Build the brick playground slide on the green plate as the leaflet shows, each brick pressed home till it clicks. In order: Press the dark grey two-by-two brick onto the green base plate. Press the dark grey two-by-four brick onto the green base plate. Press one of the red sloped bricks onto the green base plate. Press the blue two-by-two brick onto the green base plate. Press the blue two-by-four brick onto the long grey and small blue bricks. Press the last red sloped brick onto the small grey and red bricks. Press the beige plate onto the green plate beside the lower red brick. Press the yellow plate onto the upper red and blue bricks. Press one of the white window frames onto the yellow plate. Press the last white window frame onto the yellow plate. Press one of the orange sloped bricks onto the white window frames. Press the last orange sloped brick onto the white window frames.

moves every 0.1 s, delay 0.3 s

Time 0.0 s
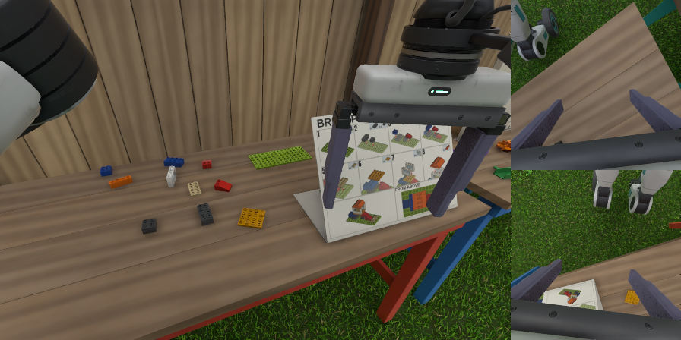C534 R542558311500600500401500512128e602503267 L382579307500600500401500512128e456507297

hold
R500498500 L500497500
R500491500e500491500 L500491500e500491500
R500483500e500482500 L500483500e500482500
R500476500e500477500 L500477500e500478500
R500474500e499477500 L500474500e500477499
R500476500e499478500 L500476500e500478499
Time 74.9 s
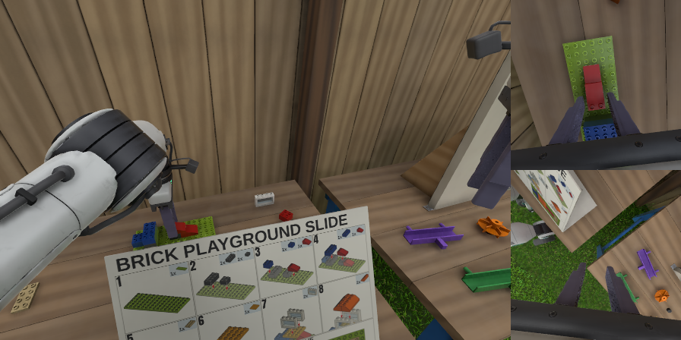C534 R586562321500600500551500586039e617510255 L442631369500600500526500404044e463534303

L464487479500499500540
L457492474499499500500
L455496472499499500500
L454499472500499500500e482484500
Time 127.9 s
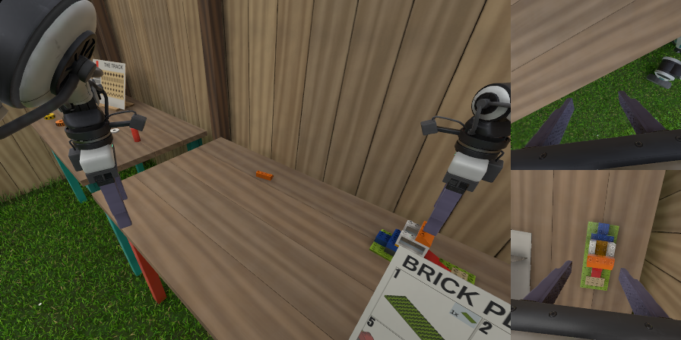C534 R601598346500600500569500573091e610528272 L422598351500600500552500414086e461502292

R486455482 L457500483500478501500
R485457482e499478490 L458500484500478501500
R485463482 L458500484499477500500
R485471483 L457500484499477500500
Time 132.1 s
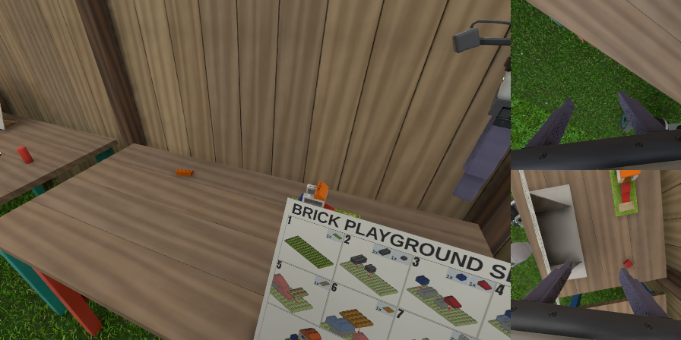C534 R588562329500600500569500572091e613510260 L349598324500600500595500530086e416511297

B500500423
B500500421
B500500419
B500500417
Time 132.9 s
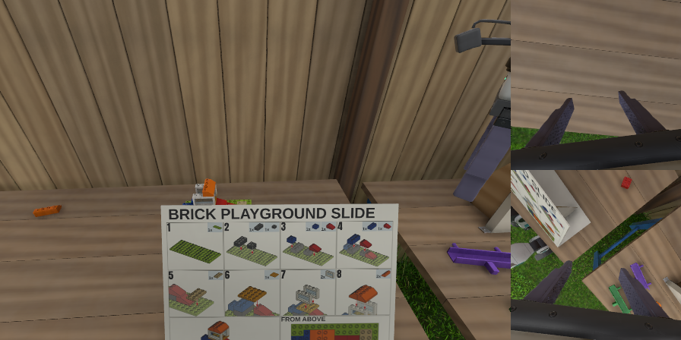C534 R588562329500600500570500572091e613510260 L349598324500600499595500530086e416511297

B500500414
B500500415
B500500416
B500500417
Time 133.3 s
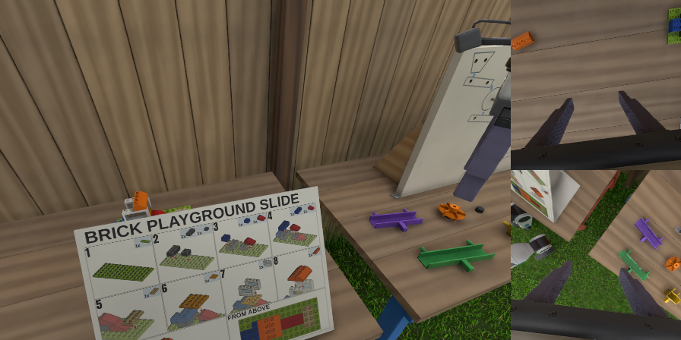C534 R588562329500600500570500572091e613510260 L349598324500600499595500530086e416511297

B500500418
B500500419
B500500421
B500500424
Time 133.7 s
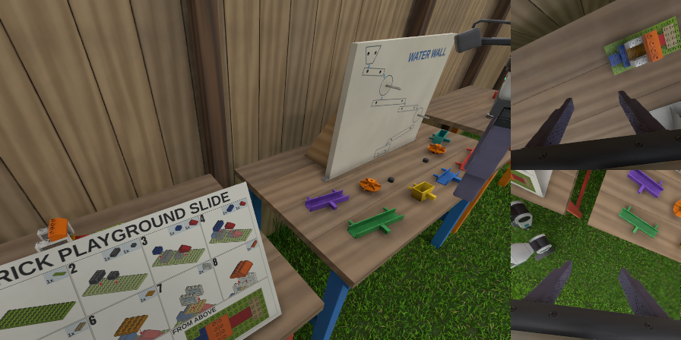C534 R588562329500600500570500572091e613510260 L349598324500600499595500530086e416511297

B500500427
B500500430
B500500433
B500500437
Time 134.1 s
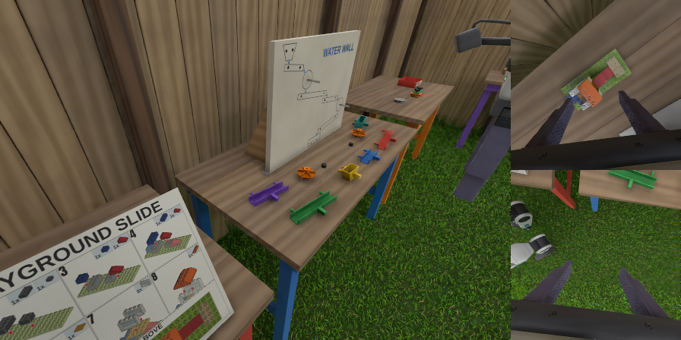C534 R588562329499600500570500572091e613510260 L349598324500600499595500530086e416511297

B500500440
L499500499 B500500444
R499500501 B500500449
B500500453
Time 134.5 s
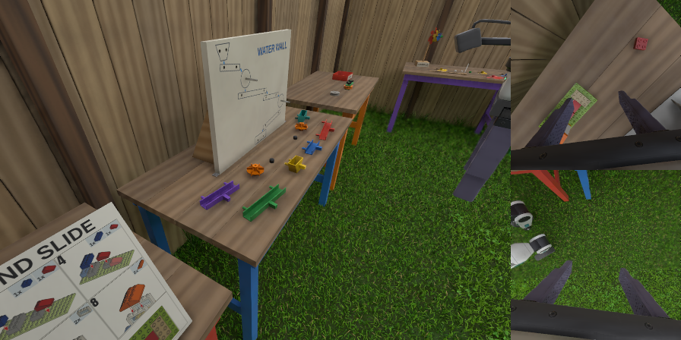C534 R588562329499600500570500572091e613510260 L349598324500600499595500530086e416511297

B500500458
B500500462
B500500467
B500500472
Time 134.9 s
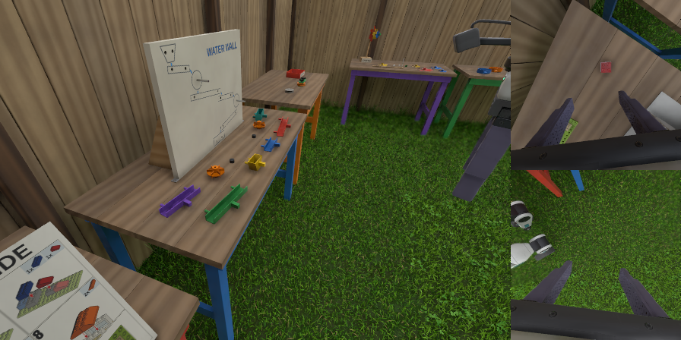C534 R588562329500600500570500572091e613510260 L349598324500600499595500530086e416511297

L499500499 B500500478
B500500483
R499500501500499500500 L499500499 B500500488
B500500494
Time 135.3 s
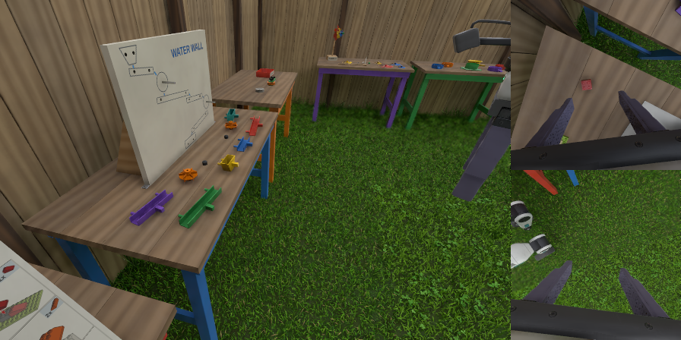C534 R588562329500600500570500572091e613510260 L349598324500600499595500530086e416511297

B498500498
B491500500
B480500500
R500499498 B468500500
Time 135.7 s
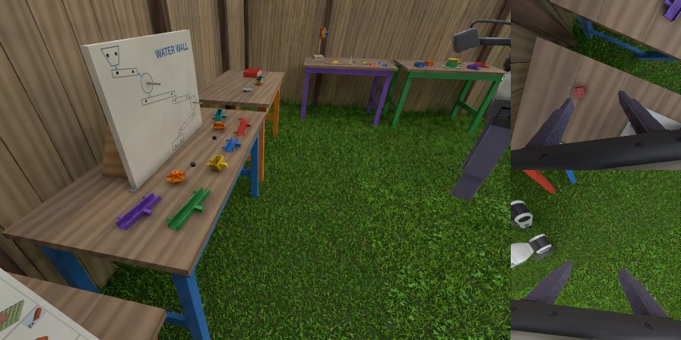C534 R588562330499600500569500572091e613510261 L349598323500600500595500530086e416511297

B458500500
B449500500
B443500500
B438500500
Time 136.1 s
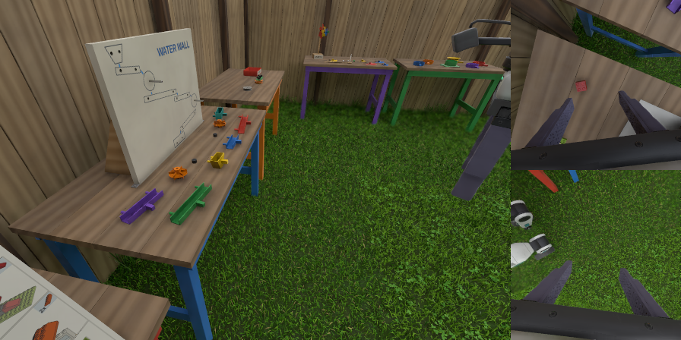C534 R588562330500600500569501572091e613510260 L349598323500600499595500530086e416511297

B435500500
B434500499
B435500499
B439500500
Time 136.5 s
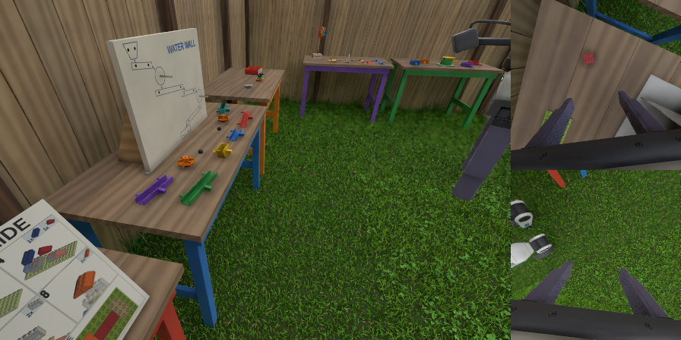C534 R588562330500600500569500572091e613510261 L349598323500600500595500530086e416511297

B444500500
B451500500
B459500500
B469500500
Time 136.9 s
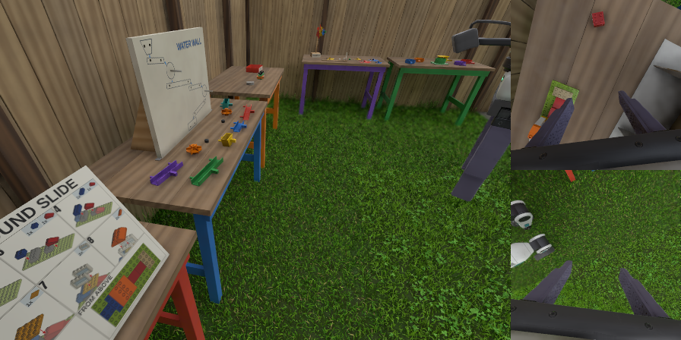C534 R588562330500600500569500572091e613510261 L349598323500600500595500530086e416511297

B480500500
B491500500
B498500504
B501500514
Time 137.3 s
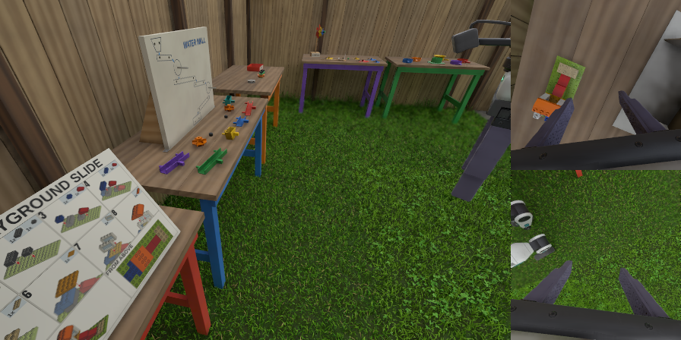C533 R588562330500600500569500572091e613510261 L349598324500600500595500530086e416511298

B501500526
L499501498 B500500537
R498500500 B499500547
L499500499 B499500556
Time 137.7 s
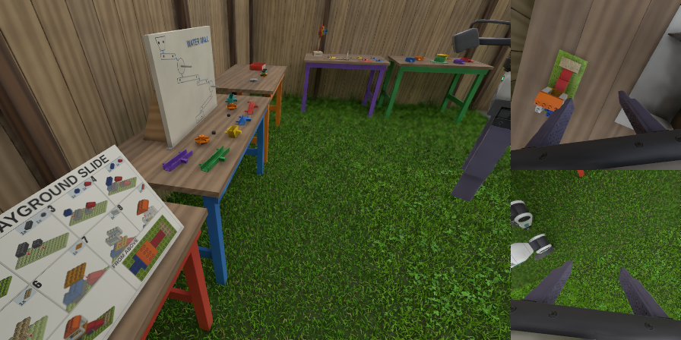C534 R588562330499600500569500572091e613510260 L349598323500600500595500530086e416511297

B499500564
R499499501 L499500499 B500500570
B500500574
B500500577
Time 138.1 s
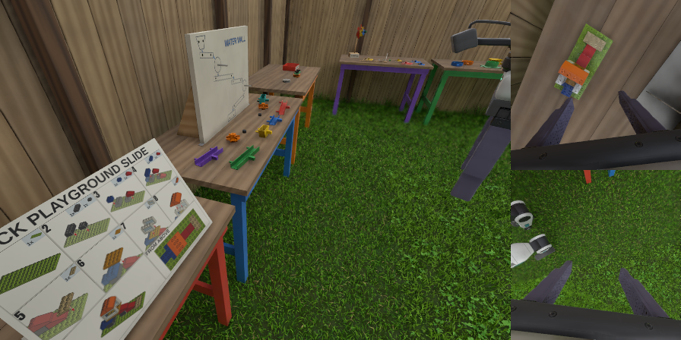C534 R587562330499600500569500572091e613510261 L349598323500600500595500530086e416511297

B500500578
B500500577
B500500574
B500500569
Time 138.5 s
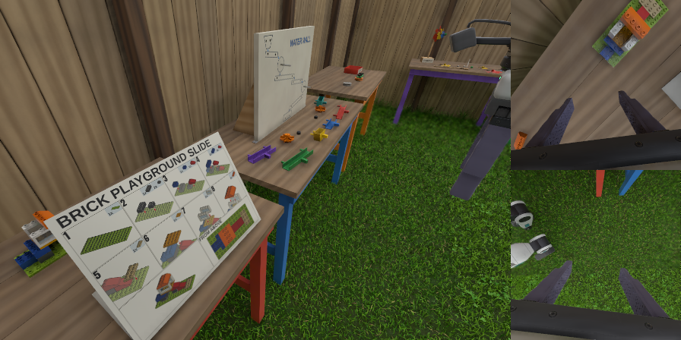C534 R587562330500600500569501572091e612510261 L348598323500600500595500530086e416511297

B500500562
B500500555
R501501500 B500500546
L501500501 B500500536
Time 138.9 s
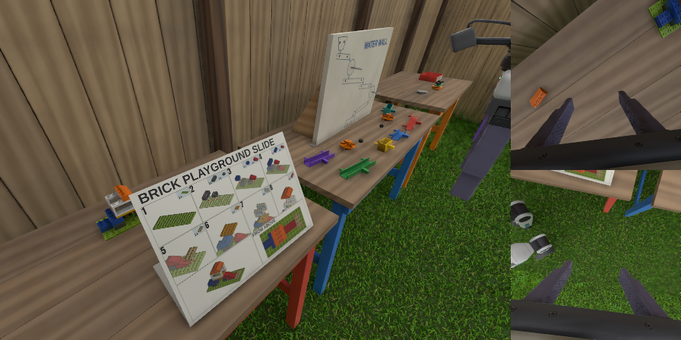C534 R587562330500600500569500572091e612510261 L348598323500600500595500530086e416511297

R501500499500500500500 B500500525
R501500499 B500500513
R502500499 L501500501 B504500503
B517500499
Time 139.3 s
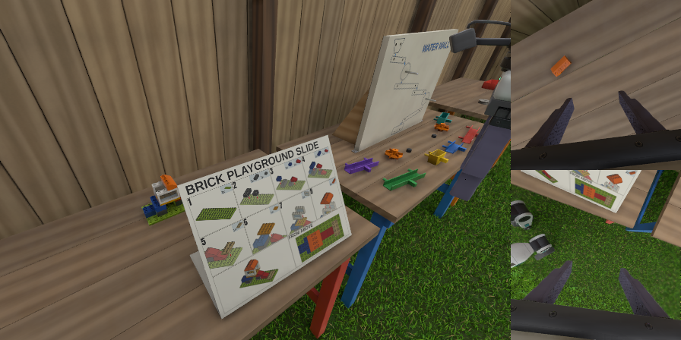C534 R587562330500600500569500572091e613510261 L349598323500600500595500530086e416511297

B532500500
B544500501
B548500500
B543500500
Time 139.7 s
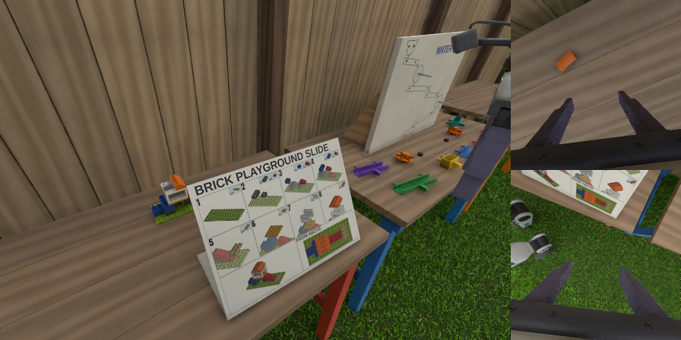C533 R588561330500600500569500572091e613510262 L349598324500600500595500530086e416511298

B529500500
B512500500
hold
hold
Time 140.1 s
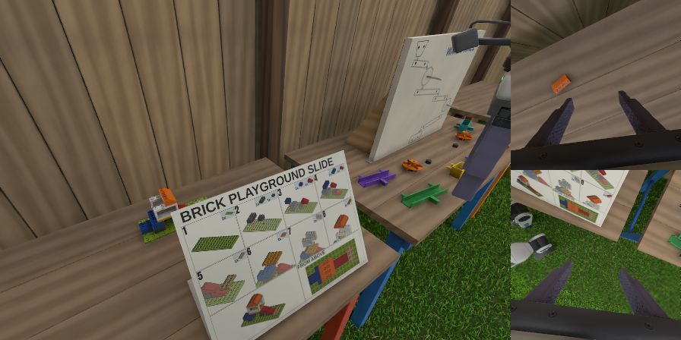C534 R588562329500600500569501572091e613510260 L349598323500600500595500530086e416511297

hold
hold
hold
hold
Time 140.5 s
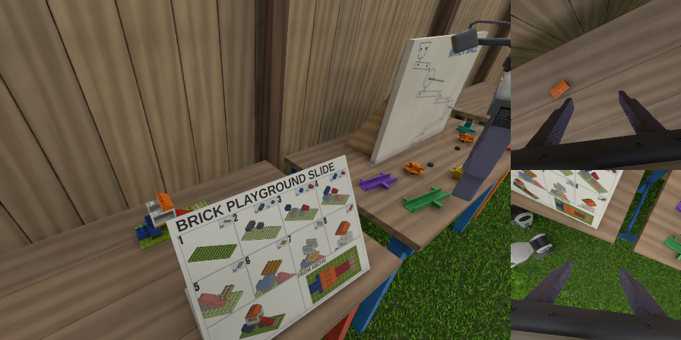C534 R588562330500600500569500572091e613510261 L349598323500600500595500530086e416511297

L492504497500496500500
L483510494500491500500
L476521491500488500500
L474531490500486500500
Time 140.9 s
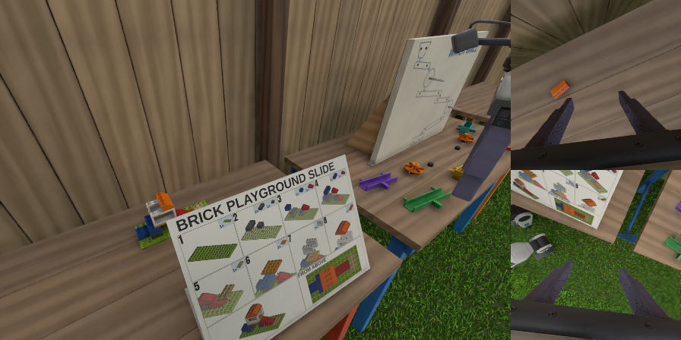C534 R588562330500600500569500572091e613510261 L349598323500600500595500531086e416511297

L474537490500485500500
L474539490500486501500
L474539490501486501500
L474537490501486500500
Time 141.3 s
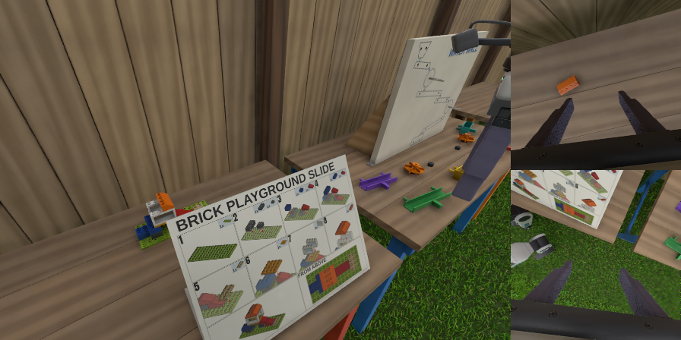C534 R588562330500600500569500572091e613510261 L338609319501600499588500548086e407518297

L476530491500487500500
L478522492500489501500
L483513494501491501500
L488506496501494501500
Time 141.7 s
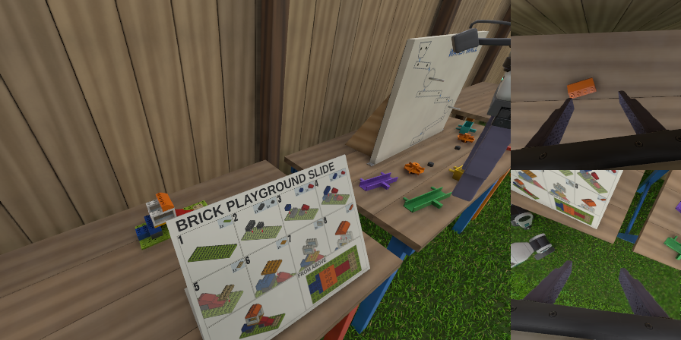C534 R588562330500600500569500572091e613510261 L327625315501600499575500566086e396532294

L494502499500497500500
L499500500500499500500
hold
L500499500
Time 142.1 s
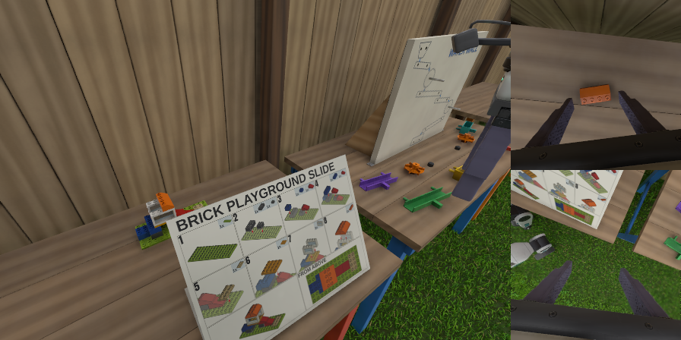C534 R588562330500600500569500572091e613510261 L321630313500600500567500574086e388540289

L499501500
L500505500
L500510500
L500515500
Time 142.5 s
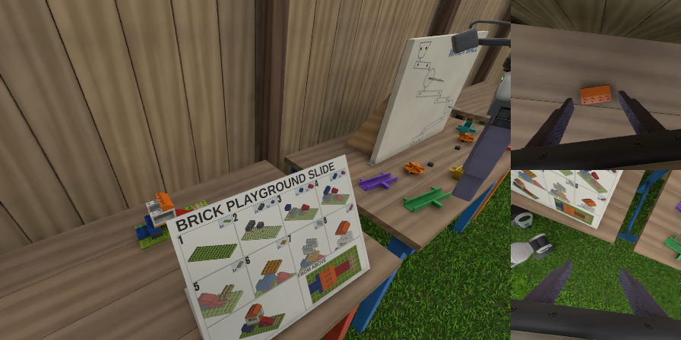C534 R588562330500600500569500572091e613510261 L320630313500600500567500575086e388540289

L500518499500500500460
L500514500500500500460
L500508500500500500460
hold
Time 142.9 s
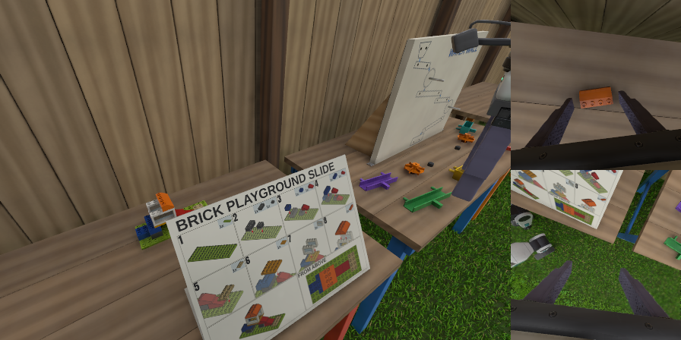C534 R588562330500600500569500572091e613510261 L320635313500600500567500575086e387543288

hold
L500500500500500500460
L500500500500500500490
L500500500500500500490
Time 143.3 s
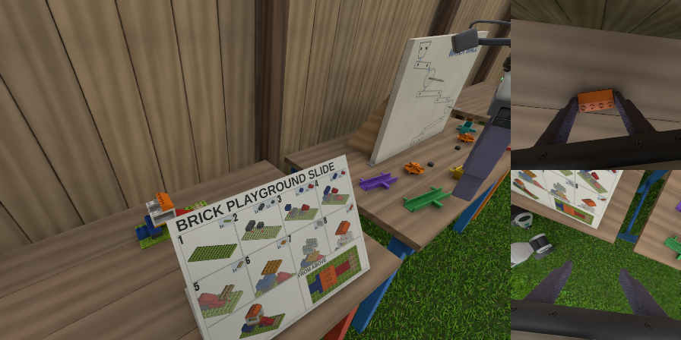C534 R588562330500600500569500572091e613510261 L320638312500600500567500575063e387546287

L500500500500500500490
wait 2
L505489504500498500500
L513478508500496500500
L526473515500492500500
L536474521499488500500
L542476525499486500500
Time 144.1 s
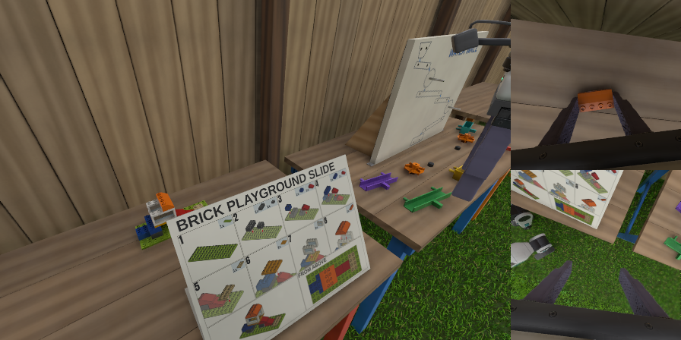C534 R588562330500600500569500572091e613510261 L322635314500600500565500576063e388545288

L544479525499485500500
L545481526500484499500
L545483527500484499500
L546484527499485500500
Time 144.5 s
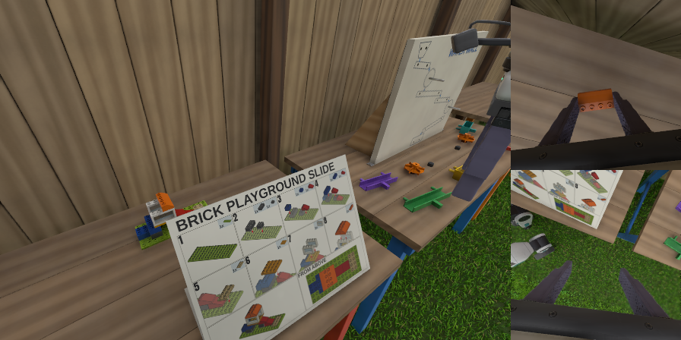C534 R588562330500600500569500572091e613510261 L338624323500600500550500586063e402533298

L546485527499485500500
L546486527500485499500
L546487527500484499500
L546488527500484500500e532495502
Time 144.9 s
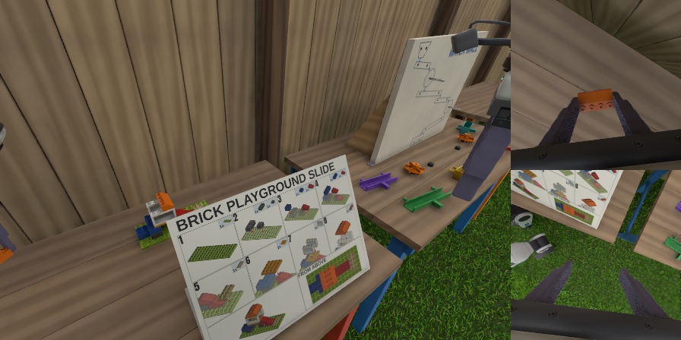C534 R588562330500600500569500572091e613510261 L358617334499600500529501596063e420527304

L546488527500484500500e530495500
L546489527500484500500
L547490528500484499500
L547491528500484499500
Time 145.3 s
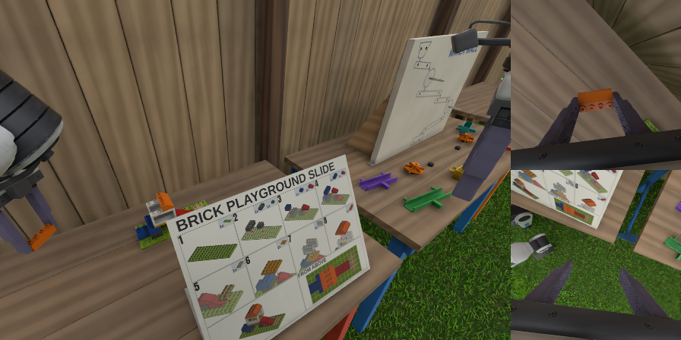C534 R588562330500600500569500572091e613510261 L378611346499600500505501600063e436524305

L547492527500484500500
L547494527500484500500
L547495528500484500500
L546498528501484499500
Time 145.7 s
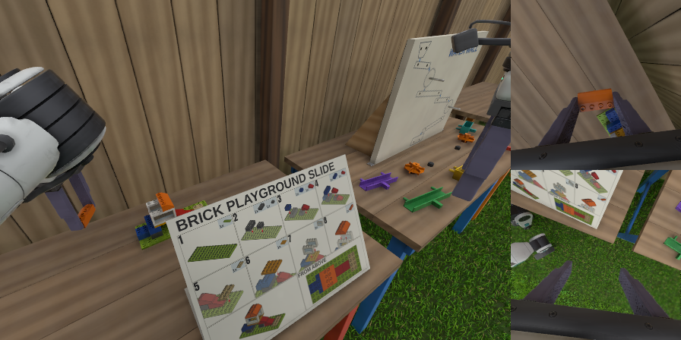C534 R588562330500600500569500572091e613510261 L398607358500600499481501598063e448524305

L545501527501484499500
L538507523500487500500
L529514517500490500500
L515517510501494499500
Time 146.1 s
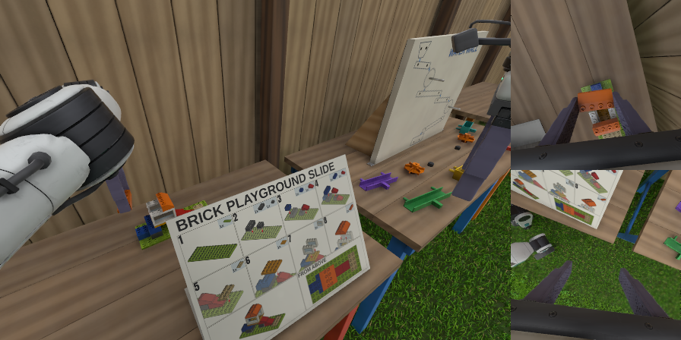C534 R588562330500600500569500572091e613510261 L419605369500600500458500591063e455528304

L505515504
L500511501
L500507500
L500504500
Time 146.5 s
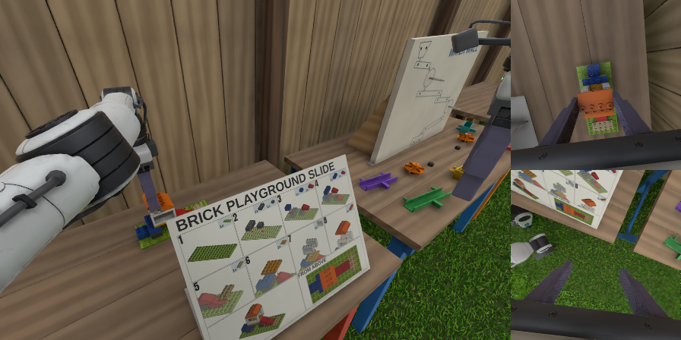C534 R588562330500600500569500572091e613510261 L429611376500600500447500585063e454534305

hold
hold
hold
L500501501
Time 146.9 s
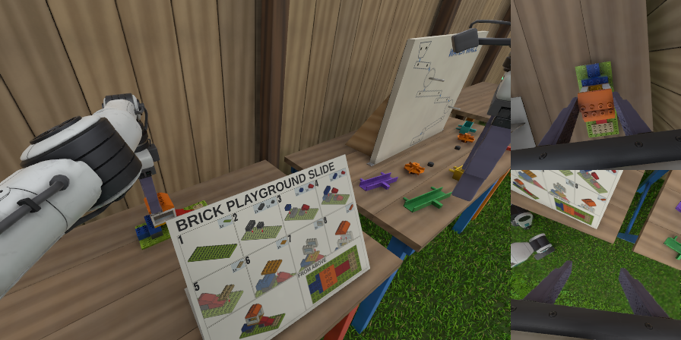C534 R588562330500600500569500572091e613510261 L429614376500600500447500585063e454536306

L501502501
L501503501
hold
L500502500
L500504500
L500506500
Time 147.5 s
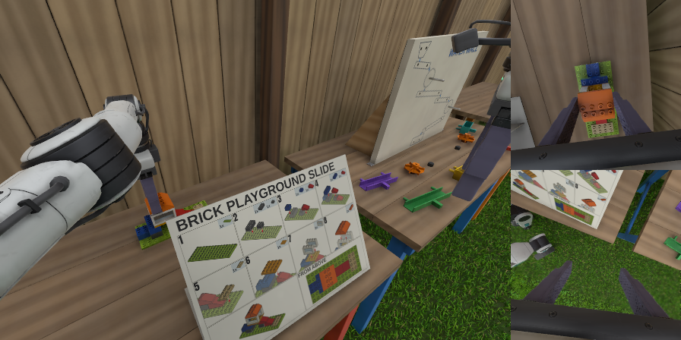C534 R588562330500600500569500572091e613510261 L430614376500600500447500585063e454537306

L500508500
L500511500
L500512500
L500512500
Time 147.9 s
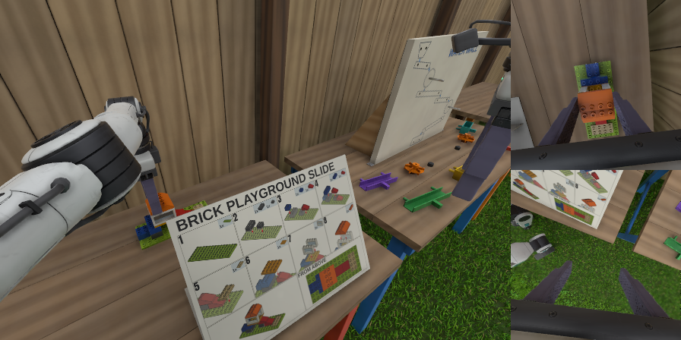C534 R588562330500600500569500572091e613510261 L430615376500600500447500585063e453537306

hold
hold
L500507500
L500502500499500500513
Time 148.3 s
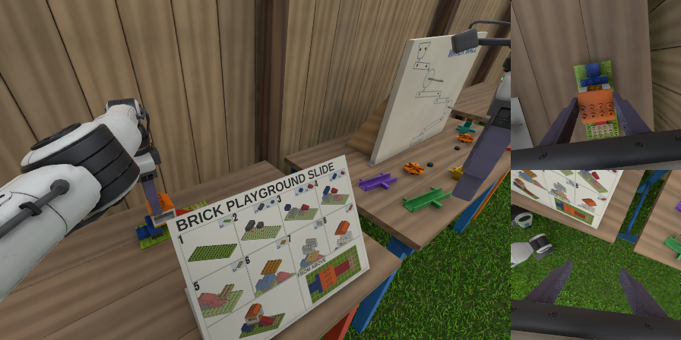C533 R588562330500600500569500572091e613510261 L429616377500600500447500585063e453538307

L500501500
hold
hold
hold
hold
